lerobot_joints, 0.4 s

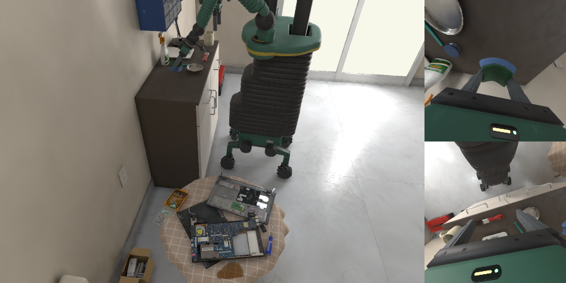R joints -24 11 2 119 -1 51 27, 382 -40 1073, 0 0 -100, 0 100 0, 110. L joints 31 38 19 121 14 -12 -30, 565 302 949, 57 5 -82, -7 100 1, 63. Torso joints 707. Base. Camera -10 1829 1742, 17 -73 -66, -98 -22 0
{"right_j1.pos": -24.5, "right_j2.pos": 10.8, "right_j3.pos": 2.2, "right_j4.pos": 118.6, "right_j5.pos": -0.6, "right_j6.pos": 50.6, "right_j7.pos": 27.0, "right_grip.pos": 100, "left_j1.pos": 31.5, "left_j2.pos": 37.9, "left_j3.pos": 19.0, "left_j4.pos": 121.1, "left_j5.pos": 13.9, "left_j6.pos": -12.0, "left_j7.pos": -30.3, "left_grip.pos": 57, "t1.pos": 707.4, "forward.pos": 0.0, "left.pos": 0.0, "turn_left.pos": 0.0}

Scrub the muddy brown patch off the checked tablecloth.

{"right_j1.pos": -24.5, "right_j2.pos": 10.7, "right_j3.pos": 2.2, "right_j4.pos": 118.7, "right_j5.pos": -0.6, "right_j6.pos": 50.5, "right_j7.pos": 27.1, "right_grip.pos": 100, "left_j1.pos": 31.7, "left_j2.pos": 37.8, "left_j3.pos": 19.1, "left_j4.pos": 121.2, "left_j5.pos": 13.8, "left_j6.pos": -12.0, "left_j7.pos": -30.3, "left_grip.pos": 56, "t1.pos": 707.4, "forward.pos": -84.9, "left.pos": 61.4, "turn_left.pos": 0.6}
